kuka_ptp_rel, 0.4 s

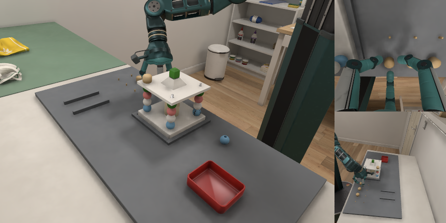R joints -4 18 61 40 -87 77, 453 97 42, -1 0 -100, 22 -98 0, 38, tips 0 -28 152, 24 14 152, -24 14 152. Torso joints 836. Base. Camera 425 835 429, -1 -83 -56, -100 -2 5

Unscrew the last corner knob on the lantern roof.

PTP_REL {A1 -0.75, A2 -4.15, A3 16.96, A4 0.49, A5 -3.50, A6 15.68}
GRIP(38.9)
